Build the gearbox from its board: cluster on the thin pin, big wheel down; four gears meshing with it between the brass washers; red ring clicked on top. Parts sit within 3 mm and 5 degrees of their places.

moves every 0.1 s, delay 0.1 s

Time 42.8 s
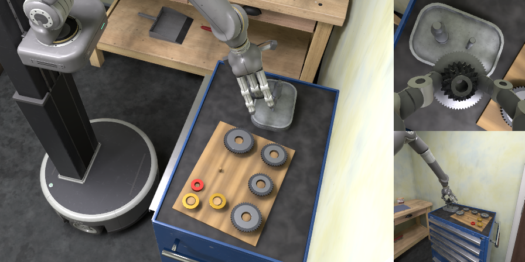C557 R556764467539592500506498400043t500466675i530595676m500532678r470603673e454637489

R525500492500492499500t500523493i500499500m500464486
R524502493500493499500
R521504495500495499500
R516503495500497498500
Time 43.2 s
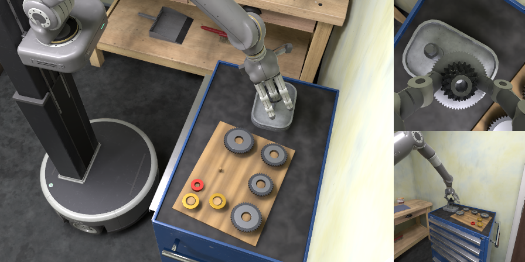C557 R568765463539592505519498402043t500466675i530594677m500532678r470603673e461644481

R508500497
hold
hold
R498497501500500500500
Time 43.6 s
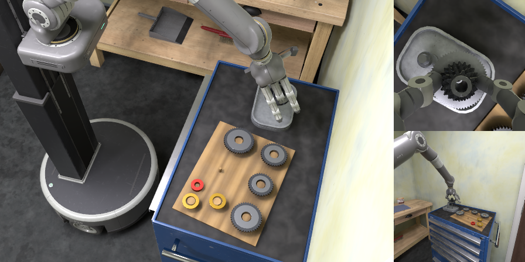C557 R571766462540591506520497402043t500466675i530594676m500532678r470603673e464648479

R499498500
hold
hold
R499500500
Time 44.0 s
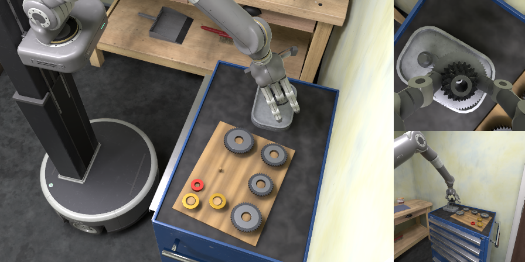C557 R571767462540591506520498402043t500466675i530594676m500532678r470603673e464648479

R499504500
R499507499
R499507499
R499509500
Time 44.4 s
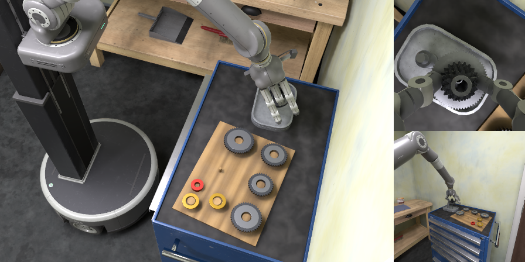C557 R571770462540591506520498402043t500466675i530594676m500532678r470603673e465649478

R499512500
R499517500
R500519500
R499520500
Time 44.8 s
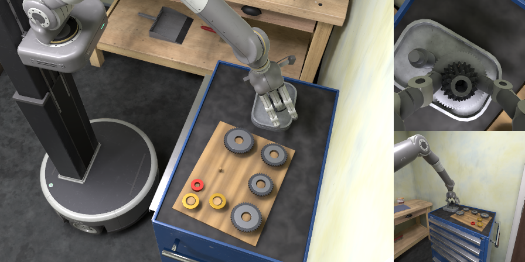C557 R571777462540591506521498402043t500466675i530594676m500532678r470603673e467653477

R499519500
R499516500
R499512500
R499505500
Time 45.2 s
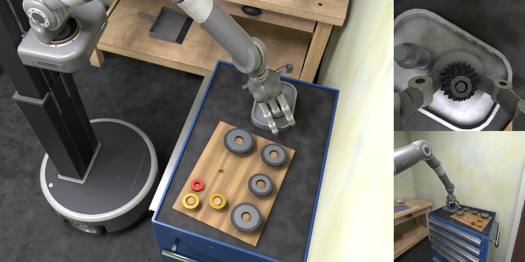C557 R571786462540591506521498402043t500466676i530594676m500532678r470603673e470658475

hold
hold
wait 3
R498496500
hold
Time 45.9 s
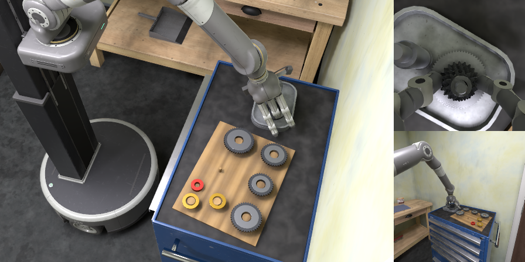C557 R571788462540591506520497402043t500466676i530594676m500532678r470603673e471659475

hold
hold
R500500500t500518495m500472490r500504498
Rt500506499m500490498r500501499
